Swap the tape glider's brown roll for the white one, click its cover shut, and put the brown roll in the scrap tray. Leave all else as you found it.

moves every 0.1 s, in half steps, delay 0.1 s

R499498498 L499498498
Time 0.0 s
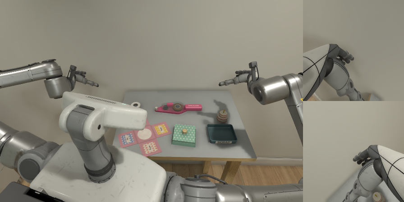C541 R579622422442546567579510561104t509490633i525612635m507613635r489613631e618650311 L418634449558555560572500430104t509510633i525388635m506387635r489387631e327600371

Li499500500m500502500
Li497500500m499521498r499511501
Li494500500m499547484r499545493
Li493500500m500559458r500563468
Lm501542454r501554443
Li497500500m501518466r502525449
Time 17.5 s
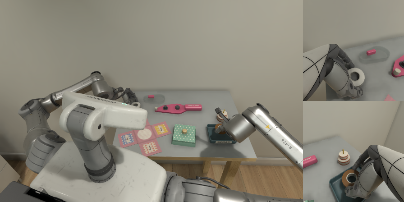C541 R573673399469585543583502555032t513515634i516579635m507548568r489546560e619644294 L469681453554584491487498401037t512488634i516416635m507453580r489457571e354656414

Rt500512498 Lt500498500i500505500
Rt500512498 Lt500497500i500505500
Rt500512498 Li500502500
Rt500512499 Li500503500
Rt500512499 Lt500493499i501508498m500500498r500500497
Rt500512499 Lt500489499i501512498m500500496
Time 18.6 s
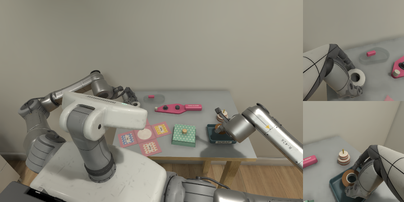C541 R573673399469585543583502555032t513515634i516579635m507548568r489546560e619644294 L469679453554584491487498401032t513486634i516422635m507453574r489457566e355655414

Rt500512498 L548454492500506500500t501487499m500500497r500499497
Rt500512499 L574458491500508500500t501487499m500500497r500499497
Rt500512499 L592468488500508500500t500487499m500500497r500499497
Rt500512499 L597480486500508500500t500487499m500499497
Rt500513499 L599488485502508499500t500487499r500499499
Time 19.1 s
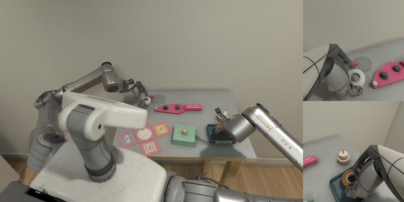C541 R573673399469585543583502555032t513515634i516579635m507548568r489546560e619644295 L487669451553584488481498402032t513486634i516422635m507453570r489455561e369653424

Rt500513499 L599494485502508499500t500487499r500498499
Rt500512499 L599500485500508500500t500487499m500499499e598514526
Rt500512498 L598504488499508498500t500487499
Rt500512498 L594510487501508497500t500487498
Rt500512498 L583516487502506499500t500487498
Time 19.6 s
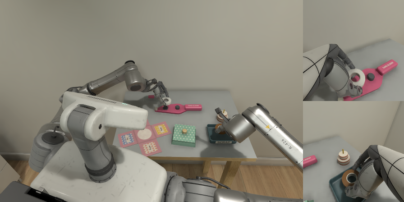C541 R573673399469585543583502555032t513515634i516579635m507548568r489546560e619644295 L514669448552584483473497404033t513486634i516422635m507451568r489453560e395655433

Rt500512499 L563518491502504499500t500487499
Rt500512499 L538518494501502497500t500488499
Rt500512499 L516514498t500488499
Rt500513499 L504506499t500487499
Rt500513499 Lt500487499
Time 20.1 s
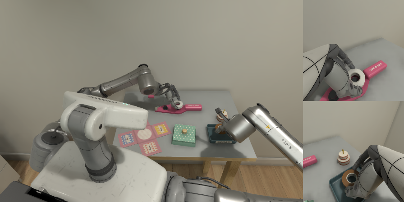C541 R573673399469585543583502555032t513515634i516579635m507548568r489546560e619644295 L527674446552584482470498405033t513486634i516422635m507451567r489453560e409657434

Rt500512499 L497498499t500487499
Rt500512498 Lt500487499
Rt500512498 L496502501t500487499
Rt500512498 L496512501498502501500t500487499
Rt500512499 L496518500t500487499
Rt500512499 L497516499500500500500t500487499
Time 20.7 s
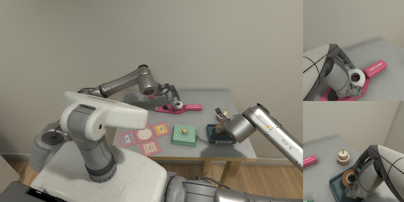C541 R573673399469585543583502555032t513515634i516579635m507548568r489546560e619644294 L527676446552583482470498405033t513486634i516422635m507451567r489453560e409657433

Rt500512499 L497512499t500487498
Rt500513499 L497510499t500487498
Rt500513499 L497506499t500488498
Rt500512499 Lt500488499
Rt500512498 Lt500488499
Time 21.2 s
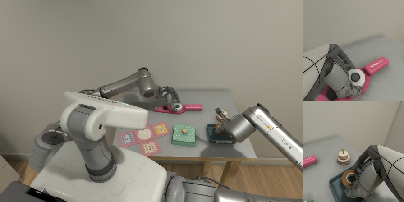C541 R573673399469585543583502555032t513516634i516579635m507548568r489546560e619644294 L527679447552584481470498405033t513486634i516422635m507451567r489453560e408659433

Rt500512498 Lt500487499
Rt500512498 Lt500487499
Rt500512499 Lt500494499i501506499
Rt500512499 Lt500501500i500501500
Rt500512499 L497496499i500499500
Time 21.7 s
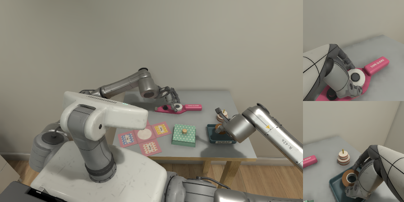C541 R573673399469585543583502555032t513515634i516579635m507548568r489546560e619644294 L527679446552584482470498405033t513486634i516422635m507451567r489453560e408659433

Rt500513499 L497494499
Rt500513499 L497488499t500501500i500499500
Rt500512499 L497476499i500499500e507494502
Rt500512498 L489466504500498500500t499505500i500495500m500500501r500500501e497490503
Rt500512498 L471460513500492500500t499506500i500489500m500501506r500502505e482482505
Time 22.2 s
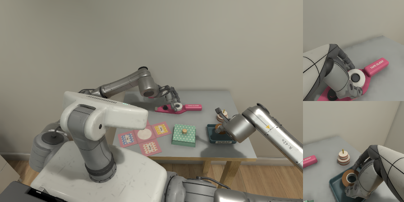C541 R573673399469585543583502555032t513515634i516579635m507548568r489546560e619644294 L527677447552584482470498405037t512488634i516420635m507451567r489453560e408658433

Rt500512498 L445462525502488499500t499503500i500490500e460482503
Rt500512499 L422470537502484499500t500499500m500500506r500501506
Rt500512499 L408482544502482499500m500500506r500501506
Rt500512499 L405490548502482499500t500497500m500501506r500501505
Rt500513499 L408496546502484499500r500502504
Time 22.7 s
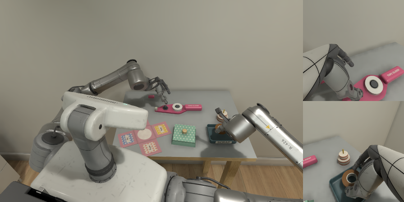C541 R573673399469585543583502555032t513515634i516579635m507548568r489546560e619644294 L511669455554583489482499402045t512492634i516410635m507452575r489455567e396654433

Rt500513499 L415504541502484499500t500498500m500501502r500501502e430506480
Rt500512498 L429510534502486499500m500500501
Rt500512498 L453514522502490499500
Rt500512498 L476510511
Rt500512499 L491506504500498500500
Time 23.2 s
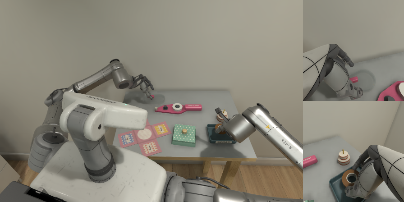C541 R573672399469585543583502555032t513515634i516579635m507548568r489546560e619644294 L492670465556583498495501400042t512489634i516409635m507453580r489457571e379654428

Rt500512499
Rt500512499
Rt500513499
Rt500512499 L499500498t500499500i500503500
Rt500512499 L498504501t500498500i500505500
Rt500512498 L499506503t500498500
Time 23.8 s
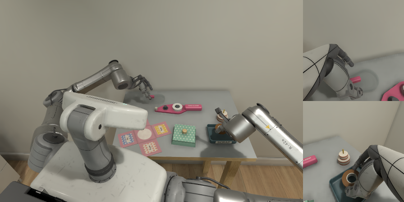C541 R573673399469585543583502555032t513515634i516579635m507548568r489546560e619644294 L491672466556583498495501400042t512489634i516410635m507453580r489457571e378655428

Rt500512498 L499506503t500498500i500505500
Rt500513498 L498506501t500498500i500505500
Rt500512499 L498506501t500498500i500505500
Rt499512499 L498506501t500498500i500505500
Rt499512499 L498506501t500498500i500505500
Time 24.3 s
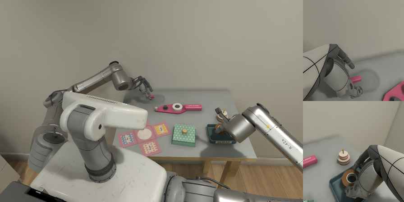C541 R573673399469585543583502555032t513516634i516579635m507548568r489546560e619644294 L491674467556583498495501400035t513486634i516418636m507453580r489457571e378656427

Rt500513499 L498506501t500497500i500505500
Rt500513499 L500506500t501496500i500505500
Rt499512498 L499504498t501496500i500506500
Rt499512498 L497502499t501496500i500506500
Rt499512498 L497502499t501495500i500506500
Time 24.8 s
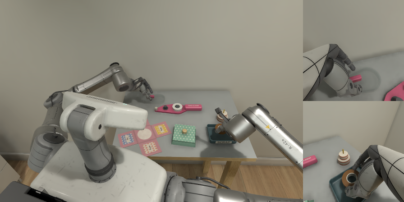C541 R573673399469585543583502555032t513515634i516579635m507548568r489546560e619644294 L491676467556583498495501400027t513482634i516425636m507453580r489457571e378657427

Rt499512499 Lt501495500i500506500
Rt499512499 L499500498t501495500i501506500
Rt499512499 Lt501495500i501506500
Rt499513498 Lt501495500i501506500
Rt499513498 Lt501495500i500506500
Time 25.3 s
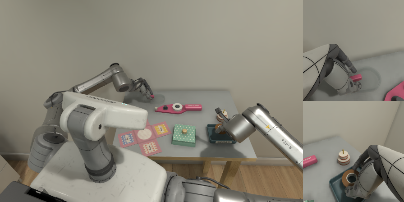C541 R573673399469585543583502555032t513515634i516579635m507548568r489546560e619644294 L491676467556583498495501400015t514475634i517434636m507453580r489457571e378657427

Rt499513498 Lt501495500i500506500
Rt499512499 Lt501495500i501506500
Rt499512499 Lt501495500i501505499
Rt499512499 Lt501495500
Rt499513498 Lt500494498i501508497
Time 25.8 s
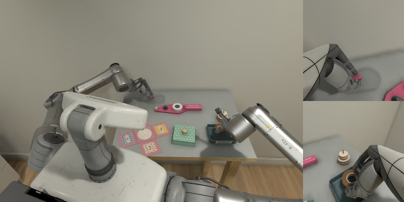C541 R573673399469585543583502555032t513515634i516579635m507548568r489546560e619644294 L491676467556583498495501400005t515469634i518442636m507453580r489457571e378657427

Rt499513498 Lt501482494i503520492m500500497r500500497
Rt499513498 Lt503472489i506530485
Rt499512499 Lt503470488i505531484m500500496r500500497
Rt499512499 L497492499t503470488i502531483m500500497r500500497
Rt499512499 L497480499t503470488i505531484m500500497r500500497
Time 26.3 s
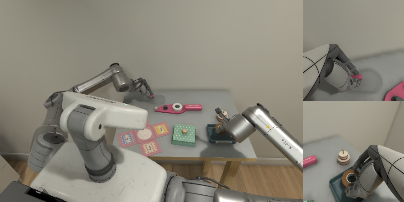C541 R573673399469585543583502555032t513516634i516579635m507548568r489546560e619644294 L491676467556583498495501400002t516467634i519444636m507453577r489457568e378657427

Rt499513498 L509466490502498499500t503470488m500500497r500500497
Rt499513498 L525454475500496500500t504471488m500500497r500499497
Rt499513498 L548454458500496500500t504470488m500500497r500499497
Rt499512499 L569468441500494500500t504470488m500500497r500499497
Rt499512499 L579486433500494500500t504471488m500500497e592502522
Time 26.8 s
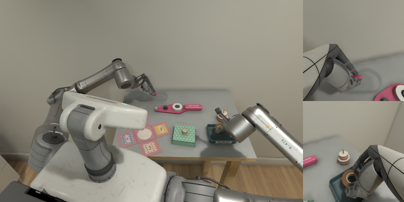C541 R573673399469585543583502555032t513516634i516579635m507548568r489546560e619644294 L496668463556583499498501400002t516466634i518444636m507453572r489456563e384652430

Rt499512499 L579500433500494500500t504471488m500499497r500499498e592512516
Rt499513498 L562508444500496500500t504470488
Rt499513498 L542512460t504471488r500498499
Rt499513498 L522512479500498500500t504471488
Rt499512499 L507504491t504471488
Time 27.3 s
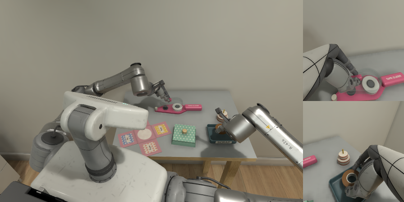C541 R573673399469585543583502555032t513516634i516579635m507548568r489546560e619644294 L515668448556583502502501400002t516466634i518444636m507452568r489454561e405653434

Rt499512499 L499498498t504471489
Rt499512499 Lt504471489
Rt499513498 Lt504471489
Rt499513498 L497504499501500497500t504470488
Rt499513498 L496516500502496495500t504470488
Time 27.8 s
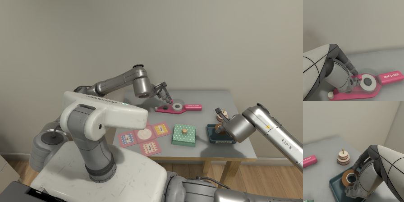C541 R573673399469585543583502555032t513516634i516579635m507548568r489546560e619644294 L516669447556583502503501400003t516466634i518444636m507452568r489453560e406654434

Rt499512499 L495524498504496494500t504470488
Rt499512499 L495522498503498497500t504470488
Rt499512499 L497518499t504470488
Rt499513498 L497516499t504470488
Rt499513498 L497516499t504470488
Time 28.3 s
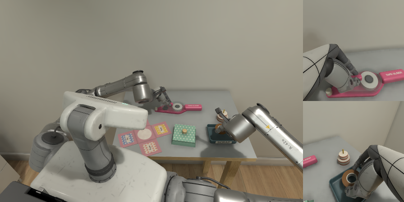C541 R573673399469585543583502555032t513515634i516579635m507548568r489546560e619644294 L516674447558581505505503400002t516466634i518444636m507452568r489453560e405658433

Rt499513498 L497522499t504471489
Rt499512499 L497526499t504471489
Rt499512499 L498528501t503471488
Rt499512499 L498530501t503471488
Rt499513498 L498532501t503471489
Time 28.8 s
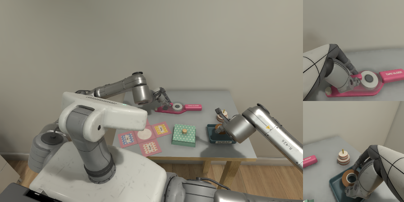C541 R573672399469585543583502555032t513515634i516579635m507548568r489546560e619644295 L516675447560580506505503400002t516466633i518444636m507452568r489453560e404659433

Rt499513498 Lt503471489
Rt499513498 Lt503471489
Rt499512499 Lt503471489
Rt499512499 Lt503471489
Rt499512499 Lt503471489
R499506503t499513498 L498528501t503471489
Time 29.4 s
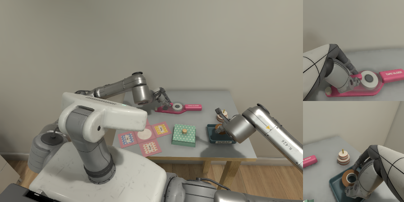C541 R573672399469585543583502555032t513515634i516579635m507548568r489546560e619644295 L516675447560580505505503400002t516466633i519444636m507452568r489453560e404659433

R499520503t499513498 L498520501t503471489
R499528503497500499500t499513498 L498510501t503471489
R498526501t499512499 L497502499t503471489
R498520501t499512499 L497496499t503471489
R497516499t499512499 L497492499t503470489
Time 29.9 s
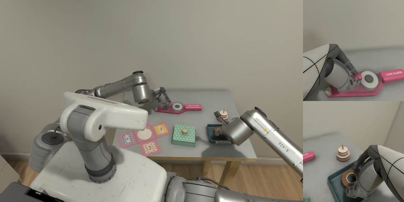C541 R573678400469585542583503555032t513515634i516579635m507548568r489546560e619647295 L516675447559581505505503400003t516467634i518444636m507452568r489453560e404658433

R497510497t499513498 L497492499t503470488
Rt499513498 Lt503470488
Rt499512498 Lt503470488
Rt499512499 L499496498t503470488
Rt499512499 Lt503470488
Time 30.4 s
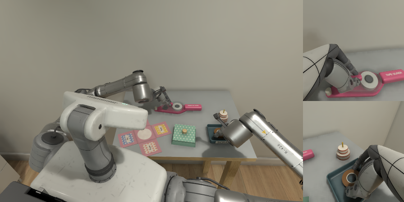C541 R573680400469585542583503555032t513515634i516579635m507548568r489546560e618648294 L516674447558581505505503400003t516467634i518444636m507452568r489453560e404657433

Rt499512499 Lt503470488
Rt499509499i501491499 Lt502477492i504524489
R497498499t500503500i501497500 L497500499t500492498i501508497e501510497
Rt500499500i500501500 L497502499t500501500i500499500
R497496499
R497494499t500499500i500501500 Lt500501500
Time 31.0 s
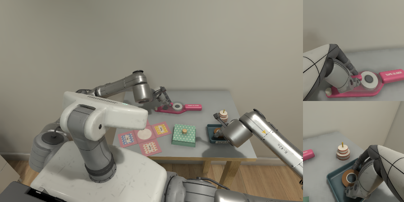C541 R573680399469585542583503555033t513514634i517580636m507548568r489546560e618648294 L516674447558581505505503400004t516468634i518443636m507452568r489453560e405658433

R497482499t500499500i500501500 L497494499i500500499
R499470498t500497500i500503500 L497490499t500502499i500498499
R499464498t500496500i500507500m500499504r500499503e502492506 L497480499t499505499i499491499m500500502r500501503
R500458496503500501500t500498500i500507500m500499507r500499506 L497472497t499508500i498485500m500503505r500501506
R508446486503502501500t500501500m500498508r500499507 L495464498500502500500t498509500i498484500m500501507
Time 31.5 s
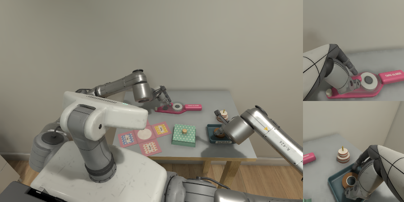C541 R573675399469585542583503555038t512511634i517584636m507548569r489546560e619646295 L516672447558581505505503400009t515471633i518440635m507452568r489453561e405657433

R519434471504504500500m500500507r500499506 L490456497500506500500t498510501i499486501m500500504r500501506
R533432453505504502500m500500505r500499505e493432421 L472448487497512499500t498510500i499488500m500500503r500502505
R543436438506504504500t500501500r500499504e486478403 L452444476496518500500t498511500i500489500m500500502r500502504
R546448431506504504500m500500502e479538412 L429450467496522500500t498511500i500489500m500500505
R549464432505504502500 L417460463496524500500i500492500
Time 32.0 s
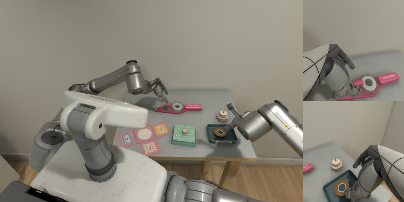C541 R580659390469583547585502553039t512512634i517588636m507547579r489544570e617634279 L510660444559581499497501400034t513486634i516417635m507454576r489456570e399650434

R541476446503504501500 L415470462496524500500t499504500r500500501
R528486461503502501500 L417480463496522501500t500499500
R514494480 L435488471496516501500m500500501
R505498492500502500500 L455494479498512501500t500497500
L476498488t500498500
